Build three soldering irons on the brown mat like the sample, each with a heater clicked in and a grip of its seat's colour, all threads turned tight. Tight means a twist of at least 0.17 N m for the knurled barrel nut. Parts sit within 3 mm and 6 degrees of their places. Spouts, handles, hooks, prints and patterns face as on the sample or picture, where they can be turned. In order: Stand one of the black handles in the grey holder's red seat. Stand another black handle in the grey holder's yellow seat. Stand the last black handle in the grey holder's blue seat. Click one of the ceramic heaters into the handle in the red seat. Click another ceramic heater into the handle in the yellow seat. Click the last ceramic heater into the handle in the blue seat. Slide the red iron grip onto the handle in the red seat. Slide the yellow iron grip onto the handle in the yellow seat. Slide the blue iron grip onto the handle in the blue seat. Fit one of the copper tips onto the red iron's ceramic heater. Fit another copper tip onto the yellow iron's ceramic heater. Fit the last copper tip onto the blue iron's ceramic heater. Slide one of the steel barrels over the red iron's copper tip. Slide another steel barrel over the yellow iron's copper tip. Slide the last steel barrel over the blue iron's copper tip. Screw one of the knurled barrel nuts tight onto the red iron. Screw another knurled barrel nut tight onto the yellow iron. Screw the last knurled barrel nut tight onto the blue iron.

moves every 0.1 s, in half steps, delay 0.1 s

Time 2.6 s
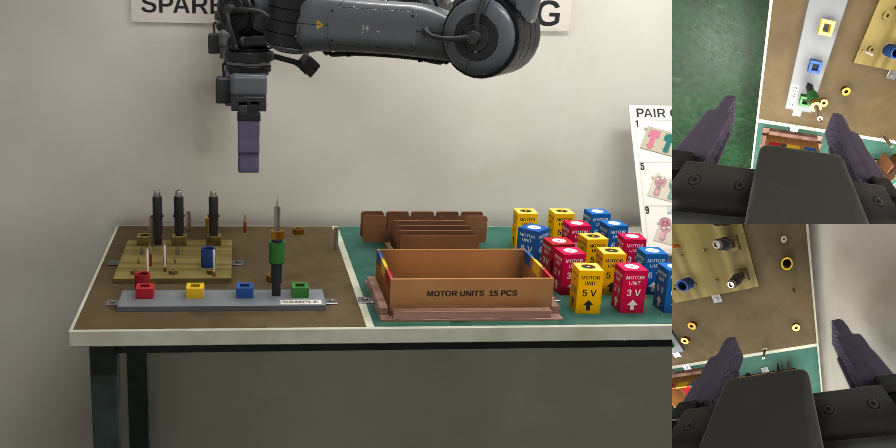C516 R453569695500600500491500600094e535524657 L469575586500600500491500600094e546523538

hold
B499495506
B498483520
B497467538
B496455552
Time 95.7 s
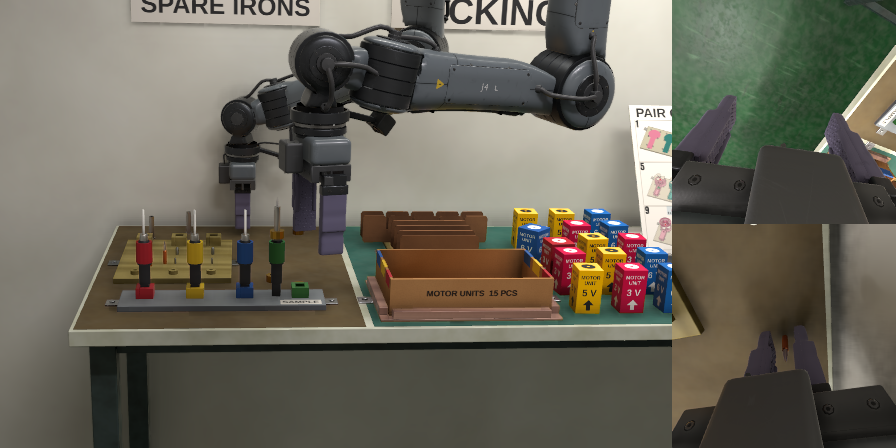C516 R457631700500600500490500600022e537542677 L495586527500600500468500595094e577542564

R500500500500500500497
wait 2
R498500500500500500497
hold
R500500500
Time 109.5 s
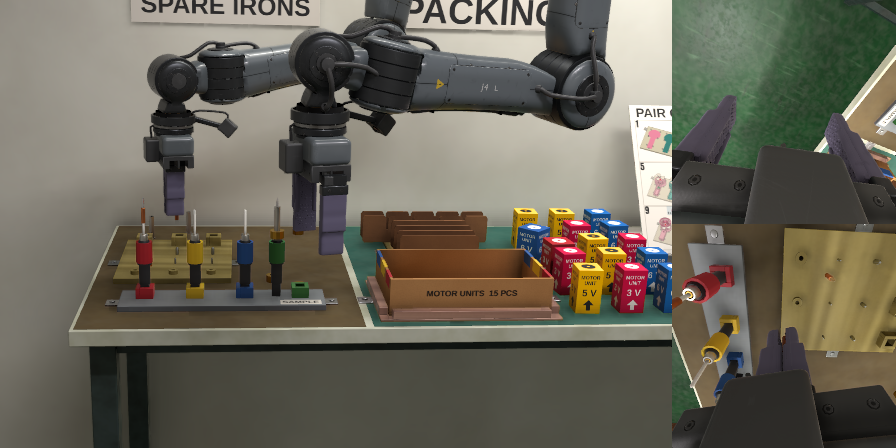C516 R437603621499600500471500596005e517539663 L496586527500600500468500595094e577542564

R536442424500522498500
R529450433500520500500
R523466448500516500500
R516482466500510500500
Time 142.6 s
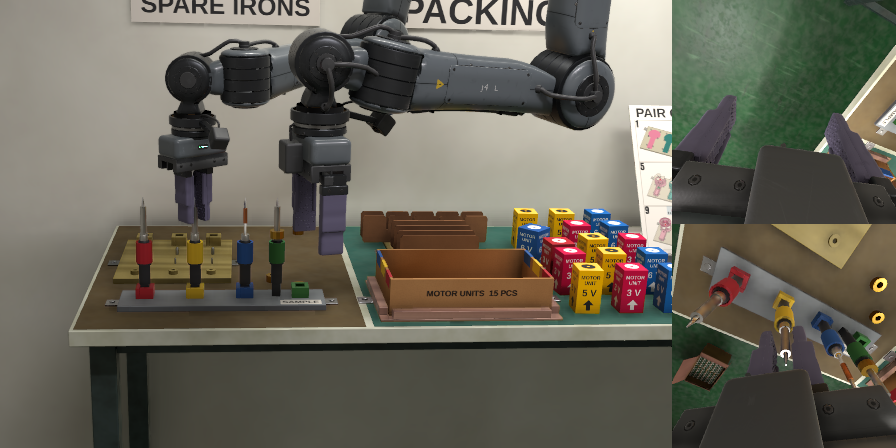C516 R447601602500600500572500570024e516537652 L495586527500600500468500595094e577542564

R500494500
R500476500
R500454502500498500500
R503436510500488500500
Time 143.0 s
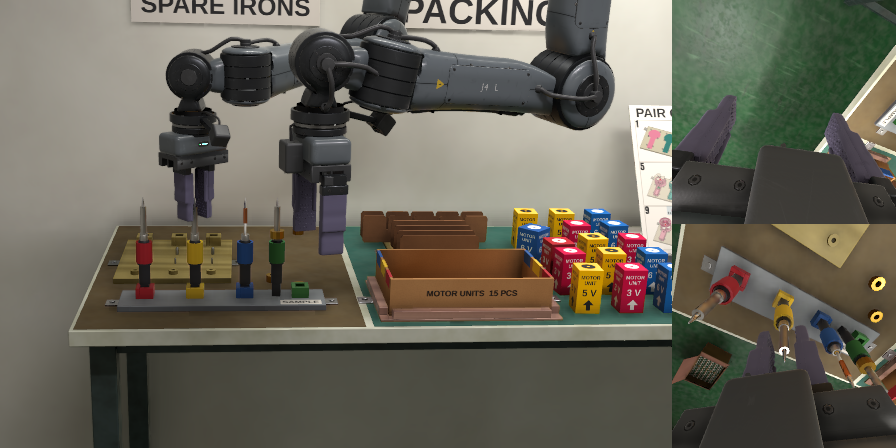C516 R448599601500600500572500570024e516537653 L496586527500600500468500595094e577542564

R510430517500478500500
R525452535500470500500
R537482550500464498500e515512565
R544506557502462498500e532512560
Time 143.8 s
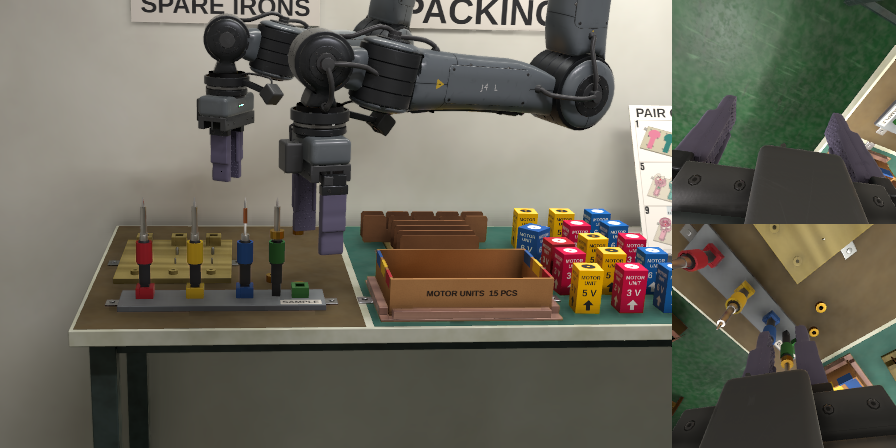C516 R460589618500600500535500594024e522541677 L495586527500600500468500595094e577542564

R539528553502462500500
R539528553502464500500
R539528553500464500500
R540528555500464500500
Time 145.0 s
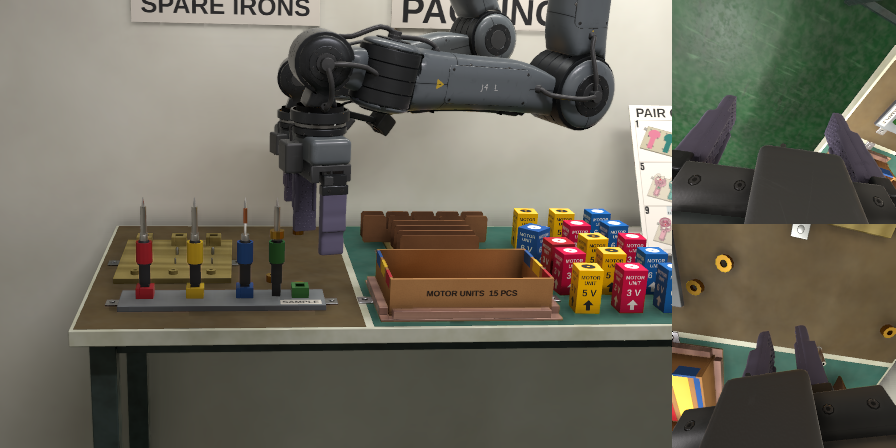C516 R486607654500600499452501588024e569535684 L495586527500600500468500595094e577542564

R539528553500464502500
R541530551500464500500
R539532549500464500500
R530528542500468500500
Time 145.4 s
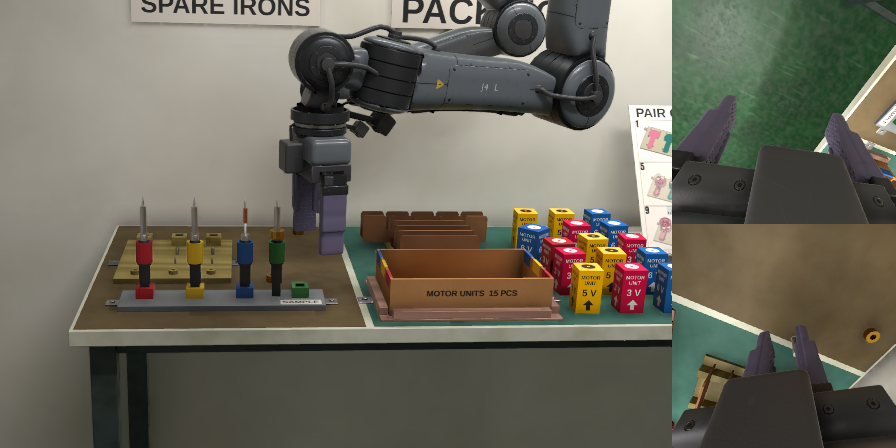C516 R495613666500600500430500571024e580529679 L496586527500600500468500595094e577542564

R522526531500476500500
R513522518500484500500e503498510
R505518509500490500500e498500518
R501510506
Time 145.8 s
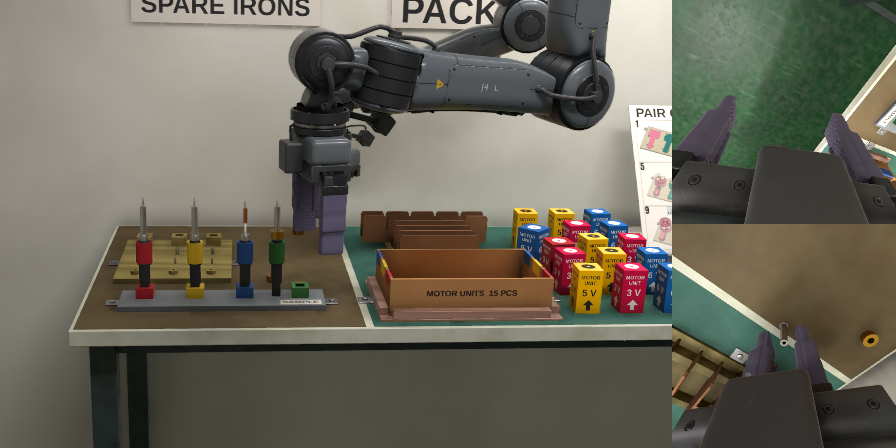C516 R500619673500600500417500556024e583528677 L496586527500600500468500595094e577542564

R500506500
hold
hold
hold
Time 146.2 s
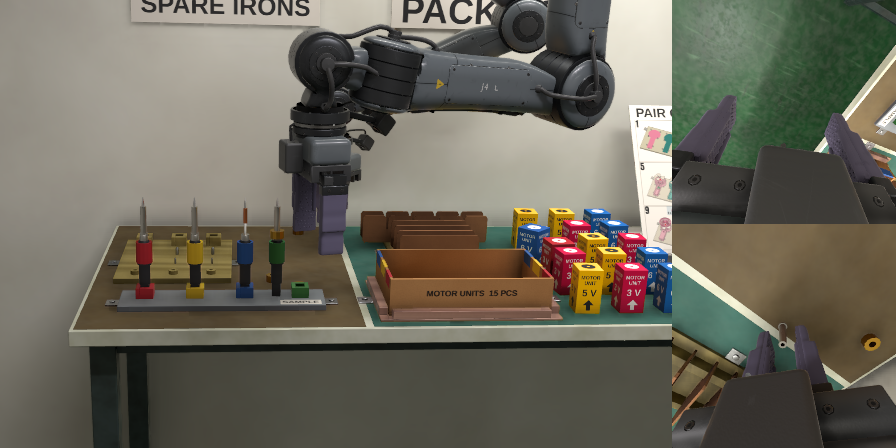C516 R501621673500600500416500555024e583528678 L495586527500600500468500595094e577542564

R500500500500494500500
R502498502500488500500
R504496503500480500500
R507496505500476500500
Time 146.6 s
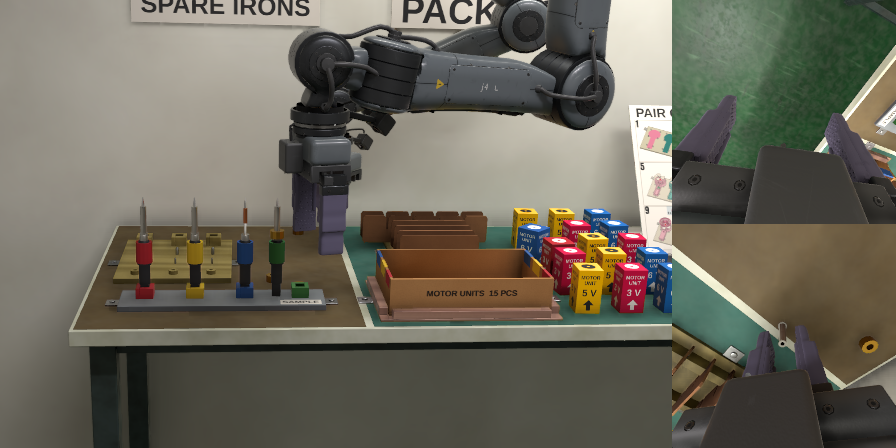C516 R501620673500600500413500549024e583528679 L495586527500600500468500595094e577542564

R506496503500474500500
R506496503500472500500
R507496505500470500500
R507498505500470500500
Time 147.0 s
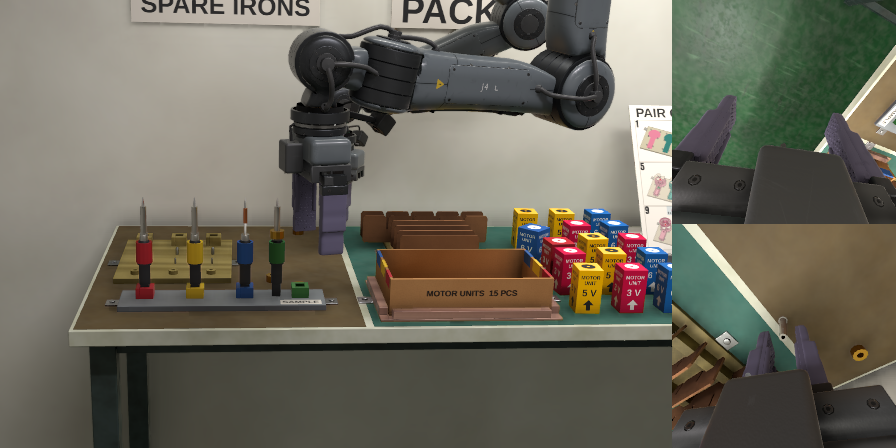C516 R502620674500600500405500530024e584527683 L495586527500600500468500595094e577542564

R504502503500474500500
R500504502500482500500
R500504500500490500500
hold
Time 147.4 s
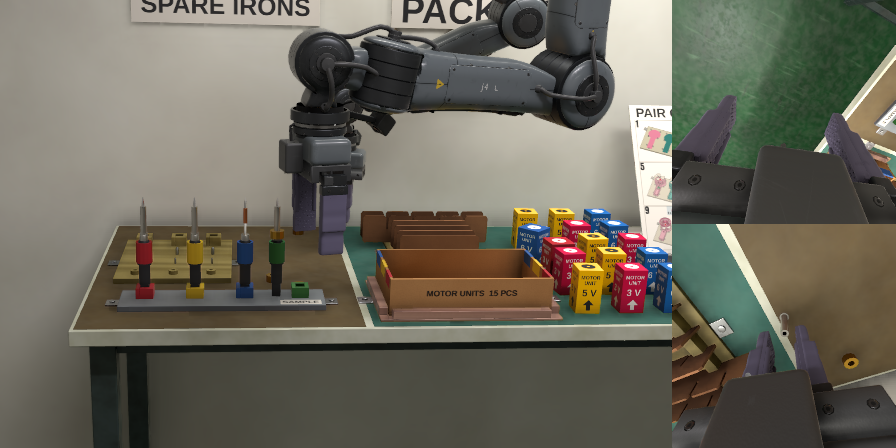C516 R503620675500600500401500513024e583526688 L495586527500600500468500595094e577542564

R500504500
R500504500
hold
hold
R500512500
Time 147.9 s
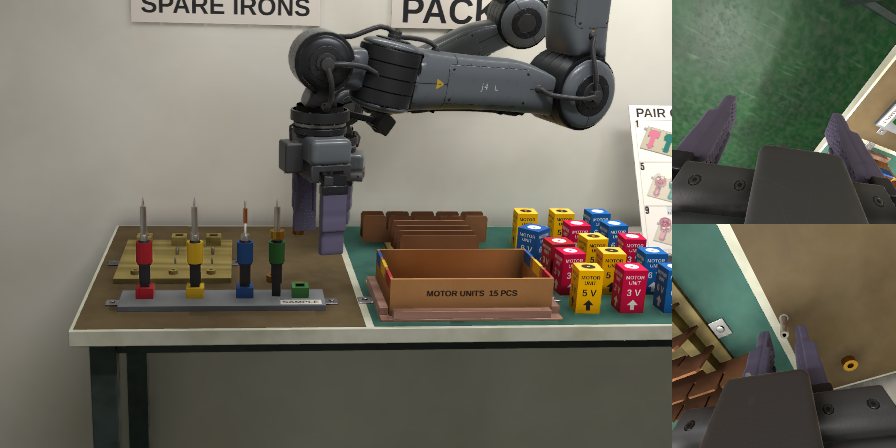C516 R503621675500600500401500513024e583526688 L495586527500600500468500595094e577542564

R498524500
R498530500
R500530500
R502524502
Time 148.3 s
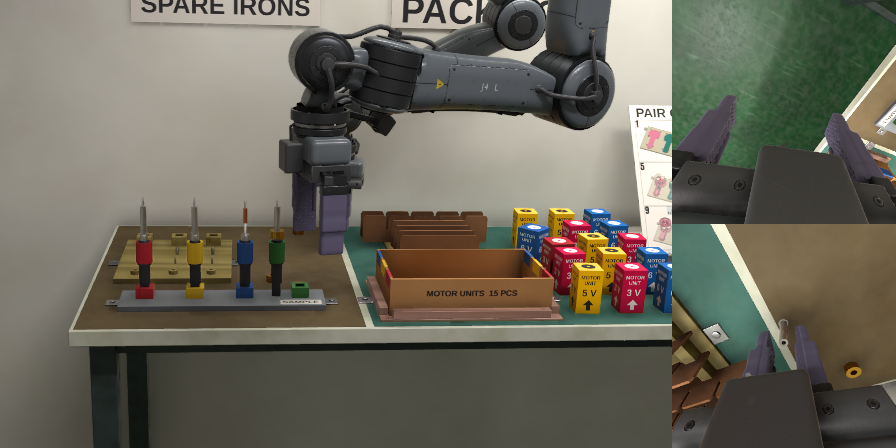C516 R503624675500600500401500513024e581527689 L495586527500600500468500595094e577542564

R500516500
hold
hold
R500500500500500500497
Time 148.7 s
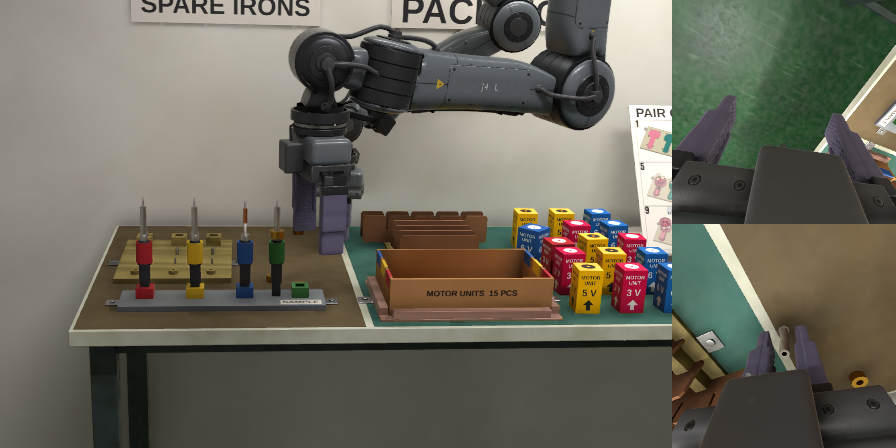C516 R503629675500600500401500513024e579528690 L495586527500600500468500595094e577542564

R500500500500500500497
R500500500
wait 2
R500500500500500500497
hold
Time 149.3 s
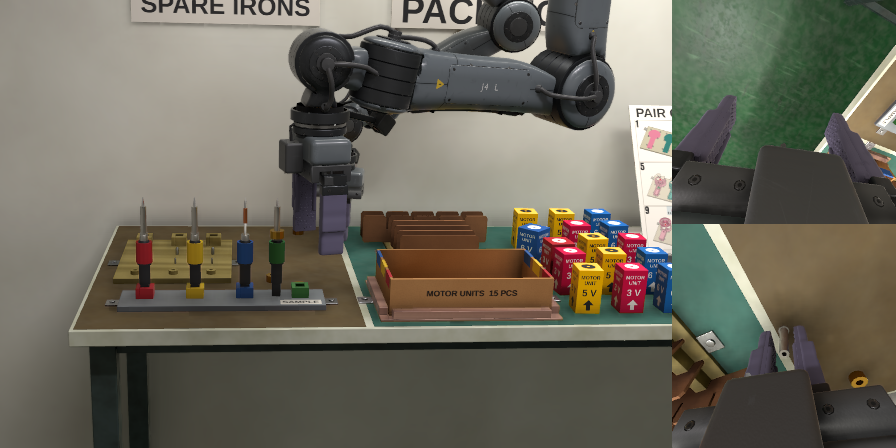C516 R503629675500600500401500513021e579528690 L495586527500600500468500595094e577542564

R500500500500500500497
hold
R500500500500500500497
hold
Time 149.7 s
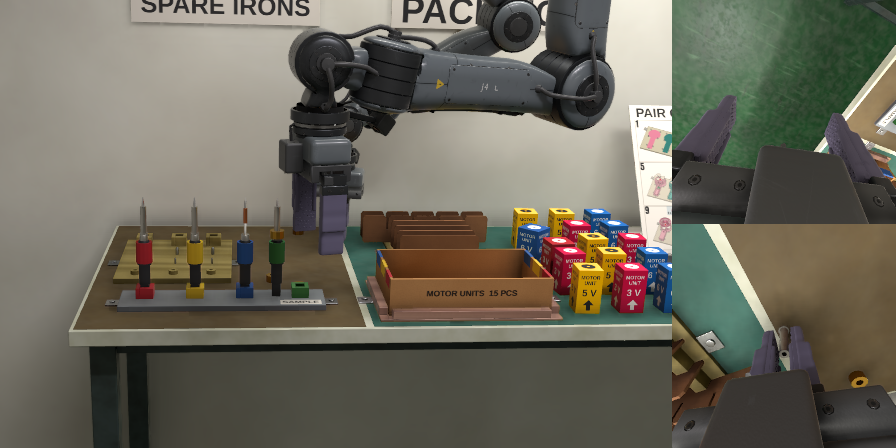C516 R503629675500600500401500513015e579528690 L495586527500600500468500595094e577542564

R500500500500500500497
hold
R500500500500500500497
hold
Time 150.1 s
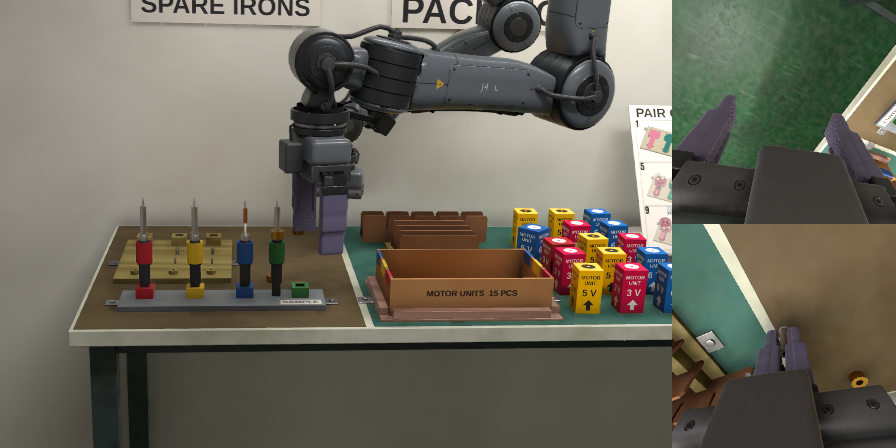C516 R503629675500600500401500513009e579528690 L495586527500600500468500595094e577542564

hold
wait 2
R497478496
R492456487500496500500
R481446462500492500500
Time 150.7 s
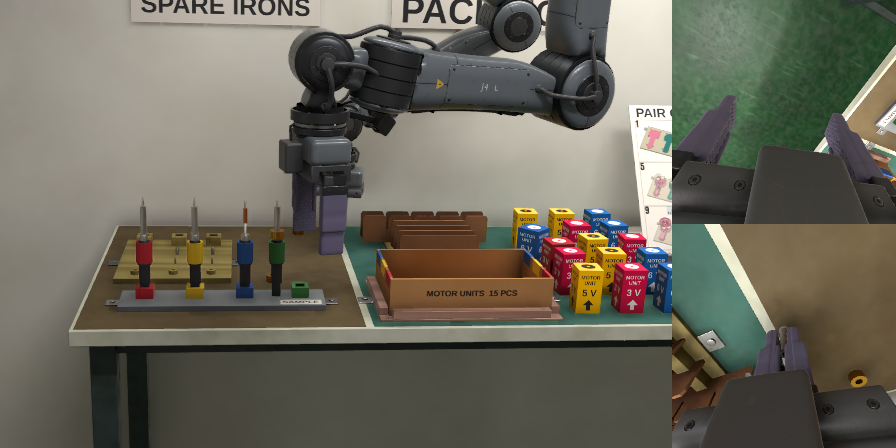C516 R503627675500600500401500513008e580528690 L495586527500600500468500595094e577542564

R469442438500488500500
R461442422500486500500
R459448419500484500500
R459452419500486500500
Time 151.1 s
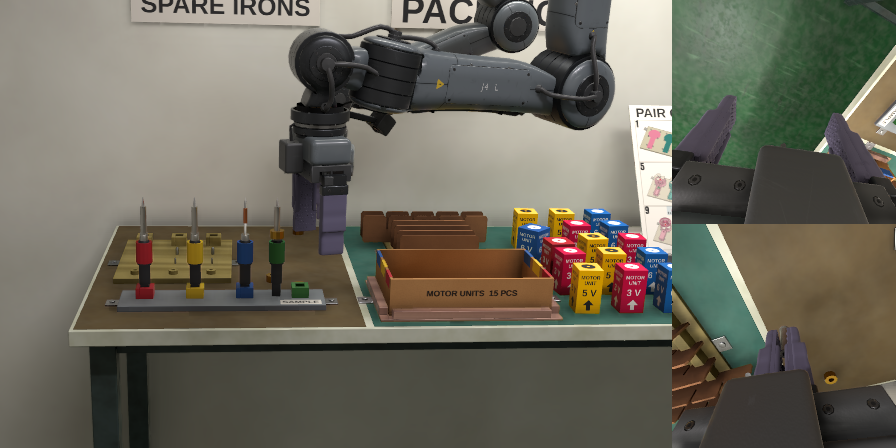C516 R497614663499600500400499504008e577529691 L496586527500600500468500595094e577542564

R459454417500486498500
R458454415500486498500
R458454415500486500500
R461454419500486500500
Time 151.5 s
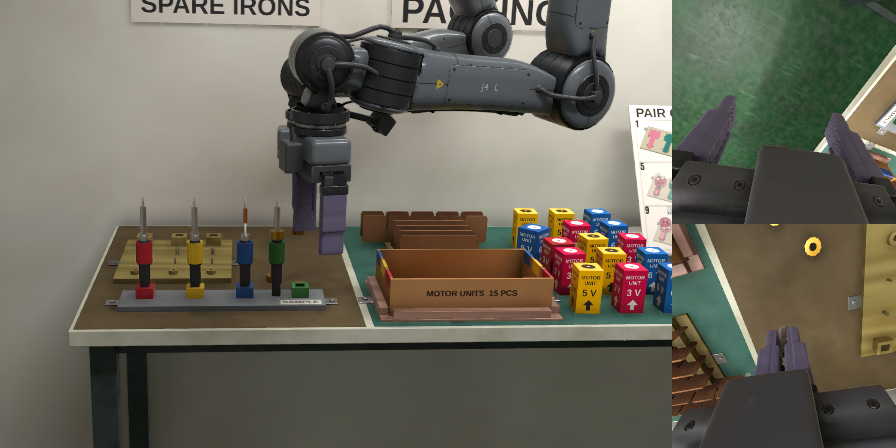C516 R489605647500600500400500495008e564535690 L496586527500600500468500595094e577542564

R461454419500486500500
R458452415498484500500
R459454417498484500500
R459454417500486500500
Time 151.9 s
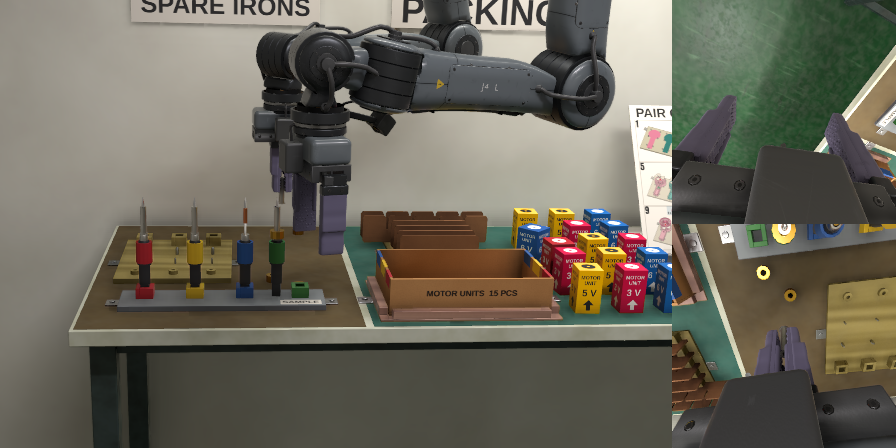C516 R480595628500600500401500484008e550540681 L496586527500600500468500595094e577542564

R459456419500486500500
R464466428500488500500
R474478443500492500500
R483492464500494500500
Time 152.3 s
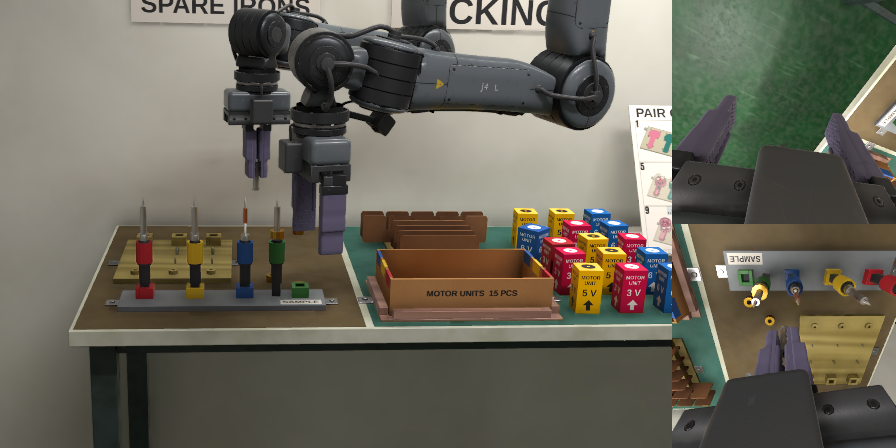C516 R470584609500600500404500472008e537542668 L495586527500600500468500595094e577542564

R489502479
R495506491498498500500
R498504498
R500504500
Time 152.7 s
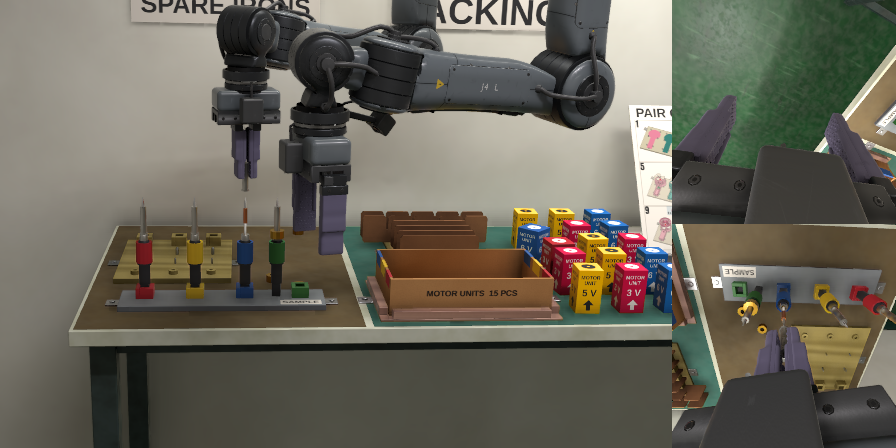C516 R467584603500600500405500469008e532541664 L495586527500600500468500595094e577542564

R500502500
hold
hold
R500506502
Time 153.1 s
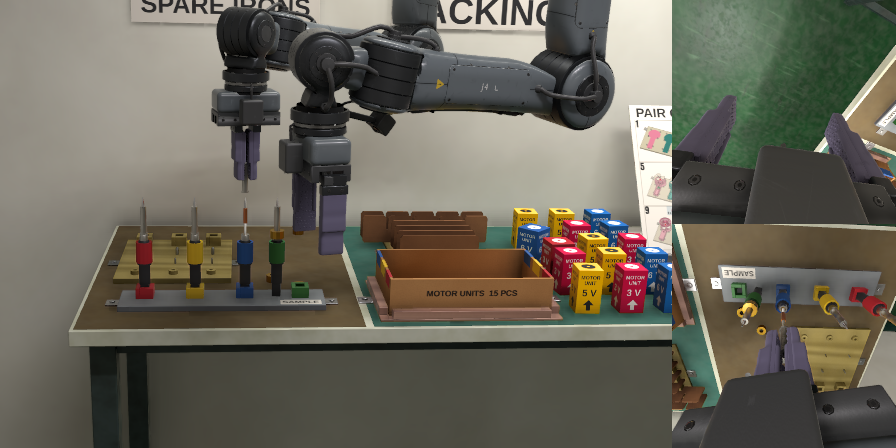C516 R467584603500600500405499469008e532541664 L495586527500600500468500595094e577542564

R500514502
R500526502
R500532500
R500532500
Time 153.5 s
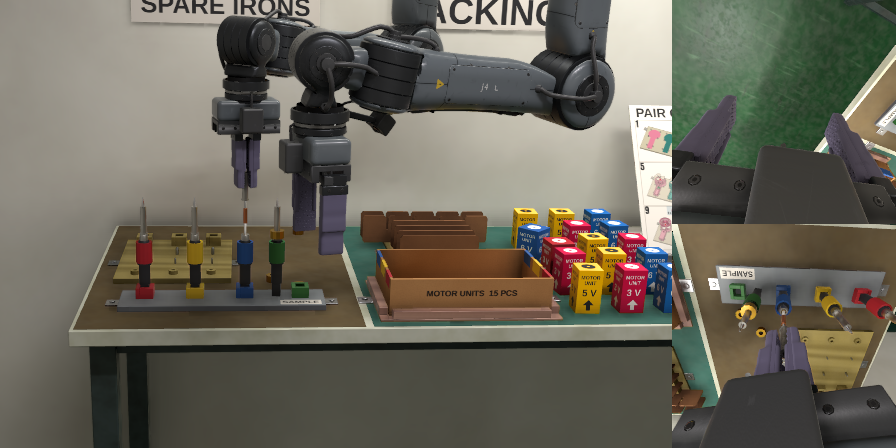C516 R467588603500600500405499469008e532541665 L495586527500600500468500595094e577542564

R500528500
R500530500
R500532500500500500500
R500532500
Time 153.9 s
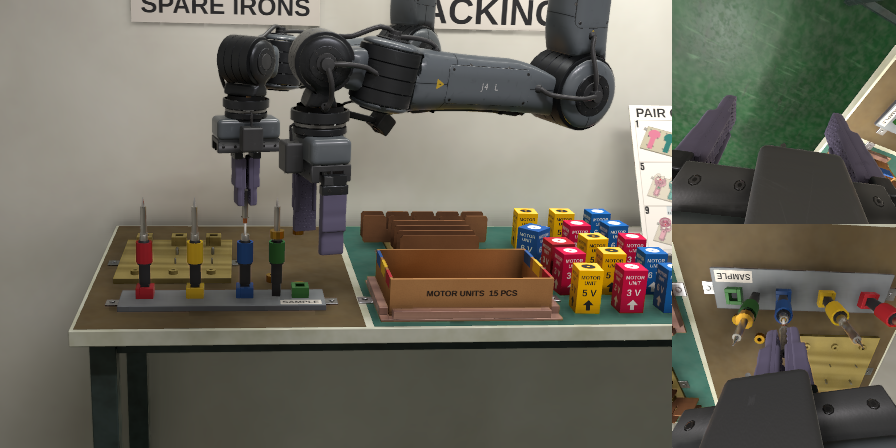C516 R467595603500600500405500469008e532541666 L495586527500600500468500595094e577542564

R500526500
R500520500
R500514500
R500506500
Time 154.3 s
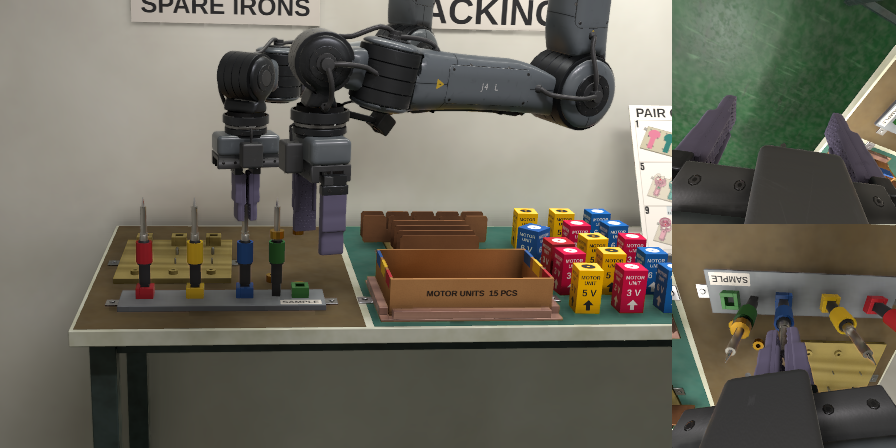C516 R467601603500600500405500469008e530541667 L495586527500600500468500595094e577542564

hold
hold
R502502500500500500516
hold
hold
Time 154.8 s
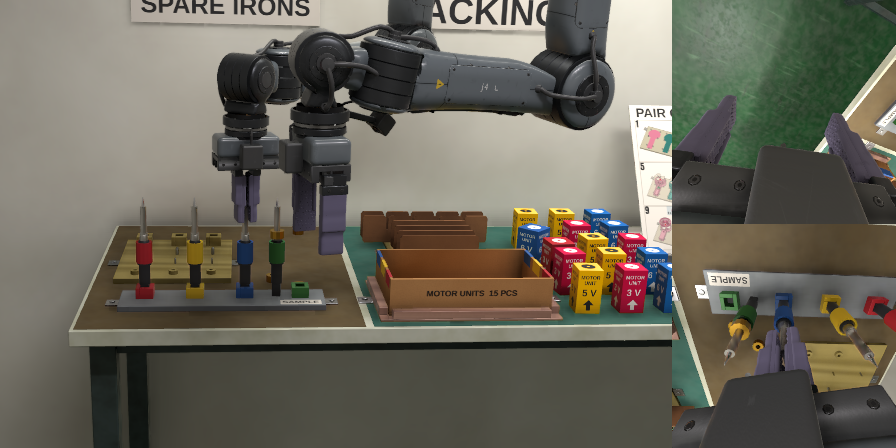C516 R467601603500600500405500469008e530541667 L495586527500600500468500595094e577542564

hold
R500500500
hold
R500486500
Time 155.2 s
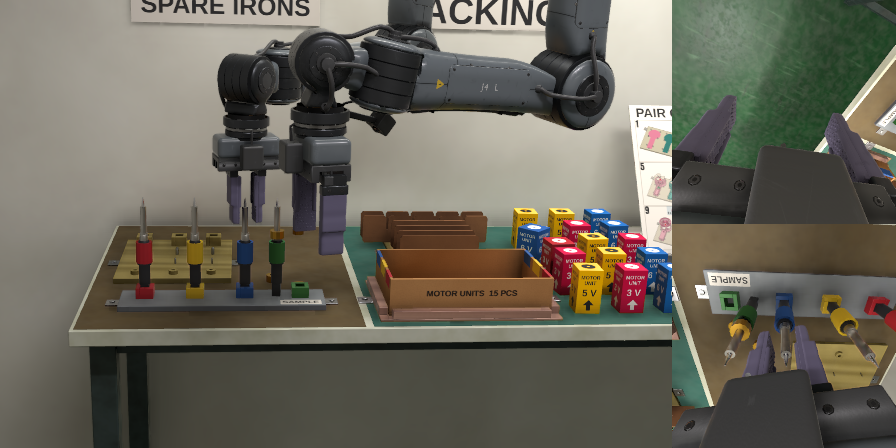C516 R467601603500600500405500469024e530541667 L495586527500600500468500595094e577542564

R500466500
R495456511500498500509
R488458528502494500500
R480488547502490500500
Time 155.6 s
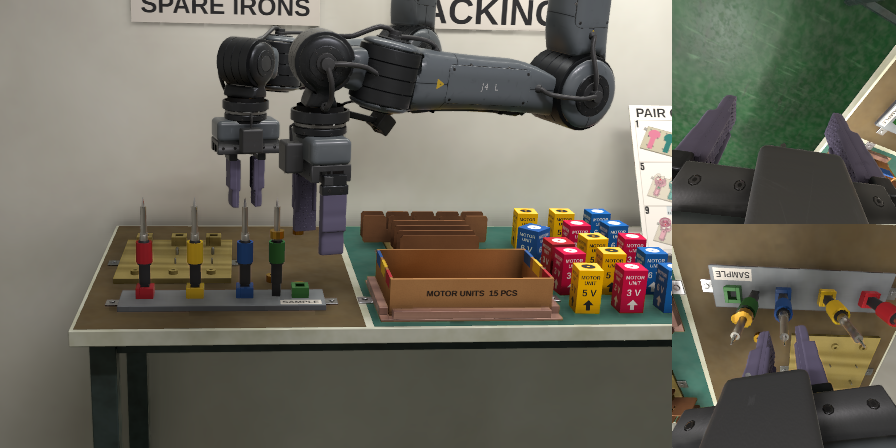C516 R466594605500600500405500467024e532541667 L496586527500600500468500595094e577542564

R474536562500488500500
R485570567500488498500
R507580564500488500500
R532580554500488500500
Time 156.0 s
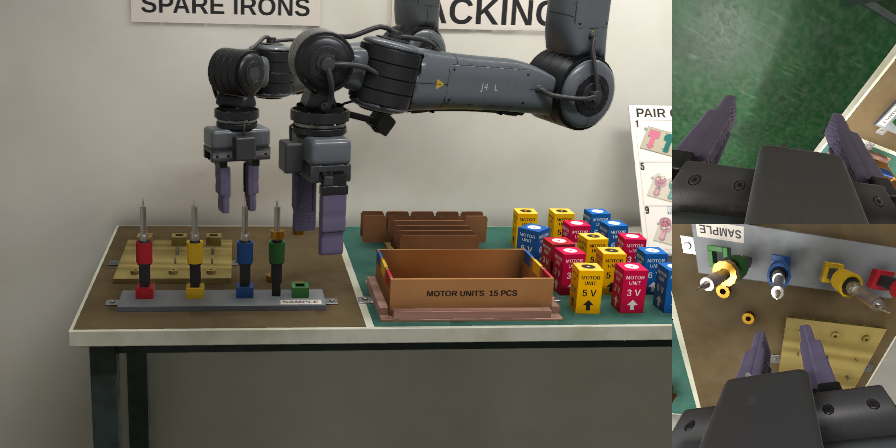C516 R463603618500600500409500459033e534542670 L495586527500600500468500595094e577542564

R555578545500488500500
R559570532500488500500
R548560524500490500500e519496540
R528544514500494500500e511498523
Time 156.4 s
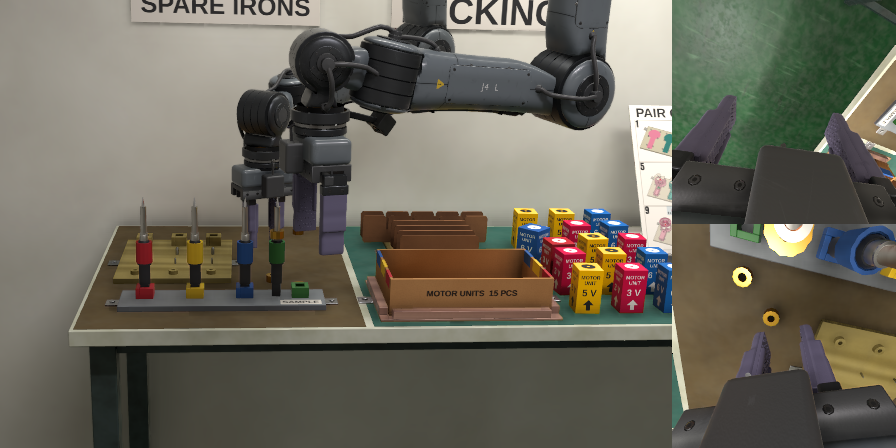C516 R474619627500600500413501451033e539541682 L496586528500600500468500595094e577542564

R515532506500496500500
R504520501
R500510500
R498504500
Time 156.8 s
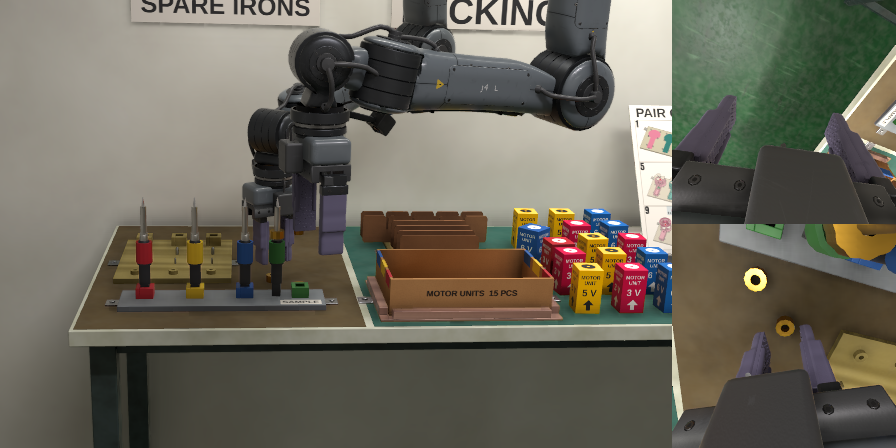C516 R477625629500600501414501449033e540541685 L495586527500600500468500595094e577542564

hold
R500500500
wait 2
R498512500
R498524502
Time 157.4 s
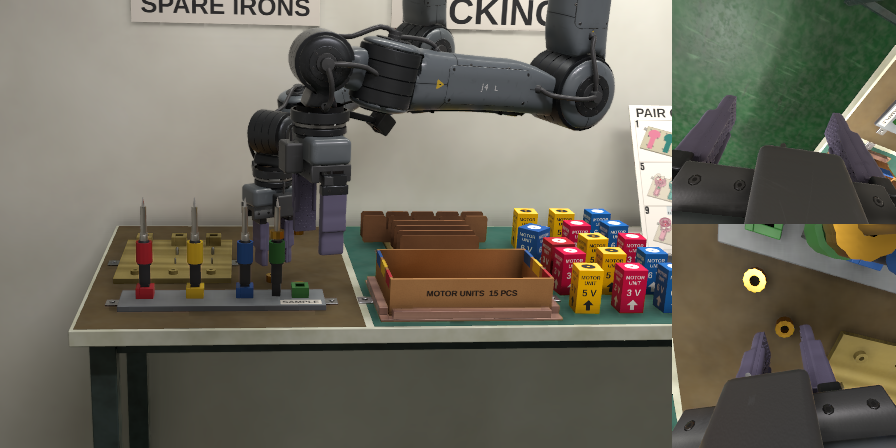C516 R477626628500600500414500449033e540541685 L495586527500600500468500595094e577542564

R498528502
R500528500
R502524498
R500516498
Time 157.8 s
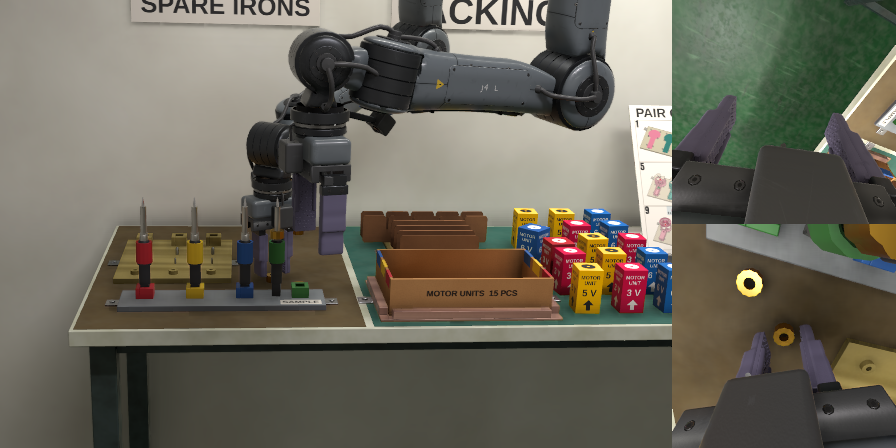C516 R476632629500600501414501449033e537541684 L495586527500600500468500595094e577542564

hold
R500502500
R502500500500498500493
hold
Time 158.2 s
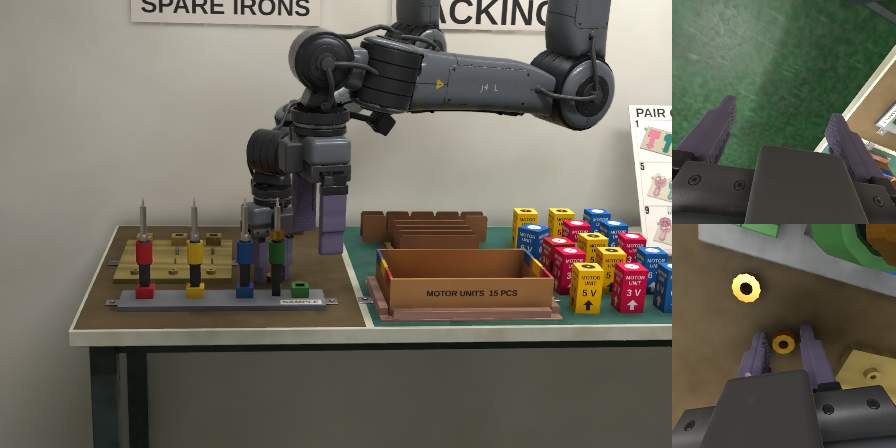C516 R476634629500600500414500449033e536541684 L495586527500600500468500595094e577542564

R500500500500500500500
hold
hold
R500500500500500500493
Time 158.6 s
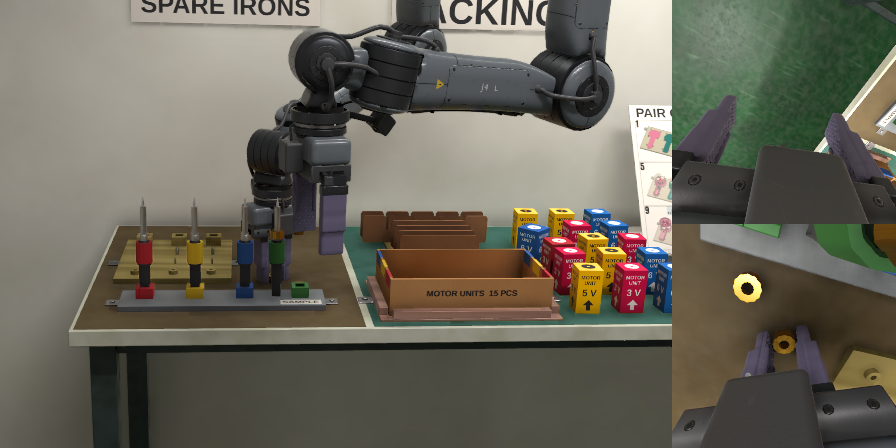C516 R476634629500600500414501448026e536541684 L495586527500600500468500595094e577542564

hold
R500500500500500500493
hold
hold
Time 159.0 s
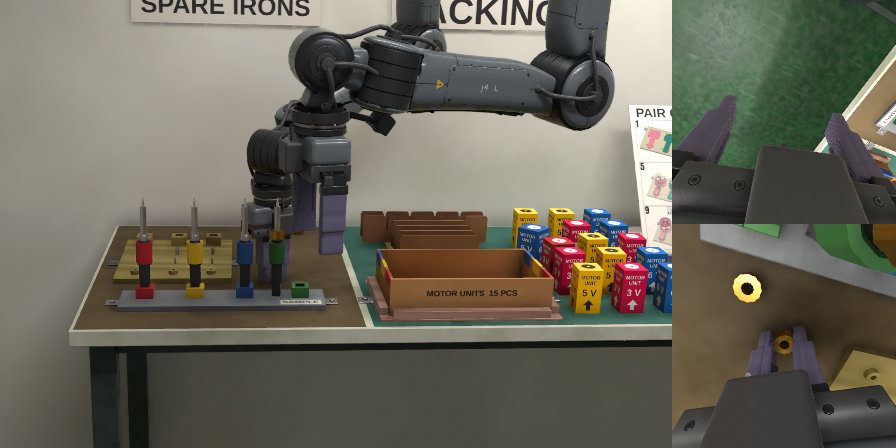C516 R476634629500600500414500448020e536541684 L495586527500600500468500595094e577542564

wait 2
R500478500500496500500
R496454501500490500500
R480432499500482500500
R461420495500472500500
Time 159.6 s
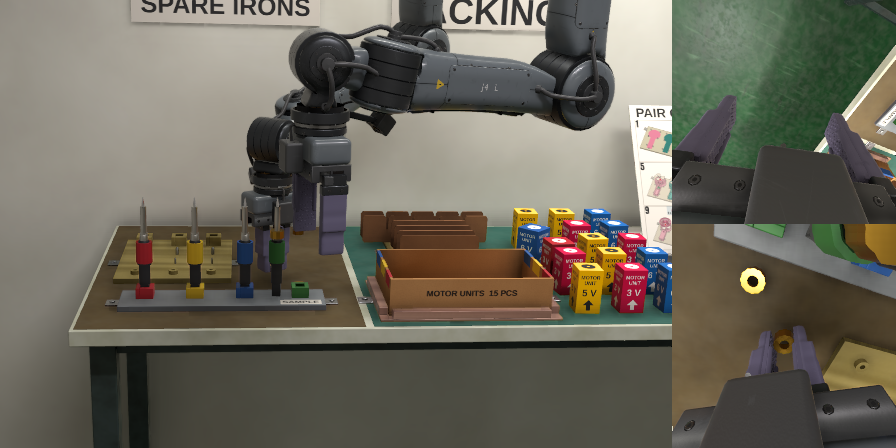C516 R476629629500600500416500445020e537541685 L496586527500600500468500595094e577542564

R440424492500468500500
R426438490500466500500
R418444487500466500500
R417448483502468500500
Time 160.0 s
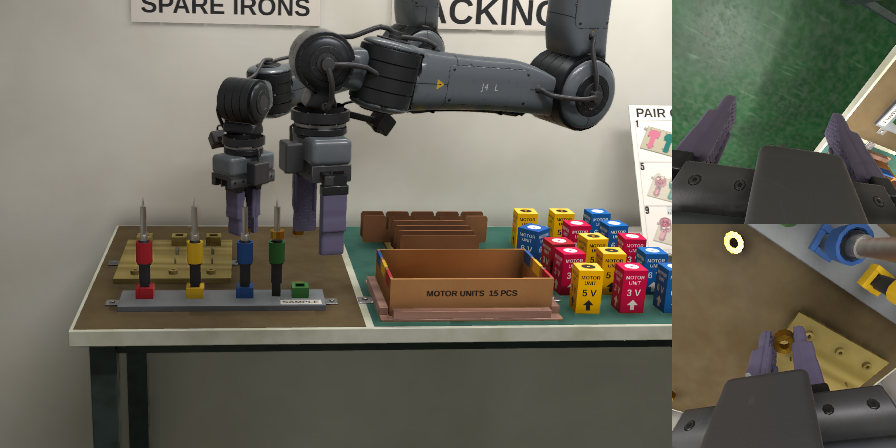C516 R462611627500600500434500425020e534542678 L496586527500600500468500595094e577542564

R420448472502468500500
R422446462500468500500
R431446451500468500500
R438448444500468500500
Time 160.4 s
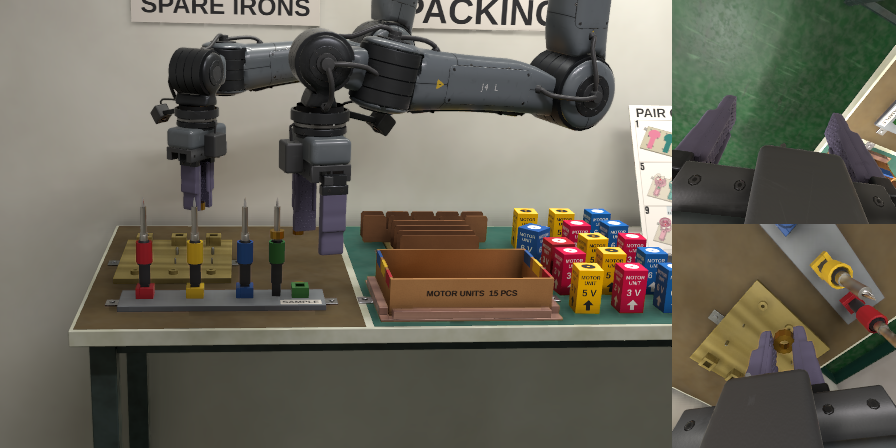C516 R446601621500600500451500413020e520540666 L495586527500600500468500595094e577542564

R445448435500468500500
R450450432500468500500
R457460439500472502500
R467474452498478500500
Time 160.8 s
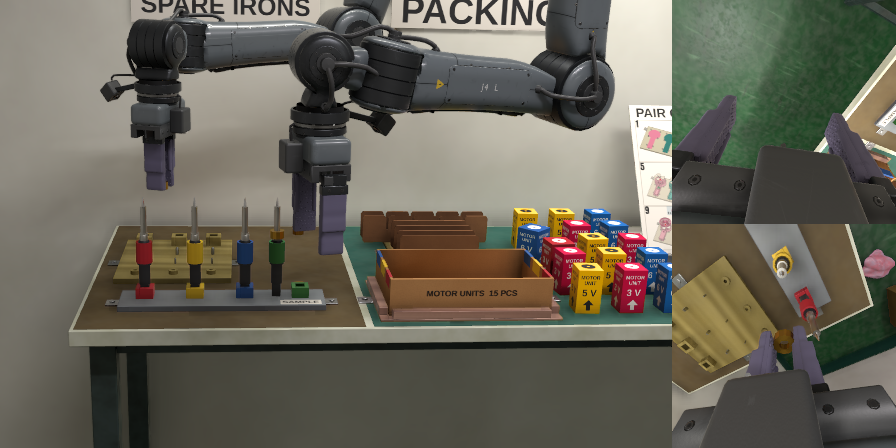C516 R432589606500600501477501403020e505534654 L495586527500600500468500595094e577542564

R480492468498486500500
R487504482500492500500
R495508495
R498506500
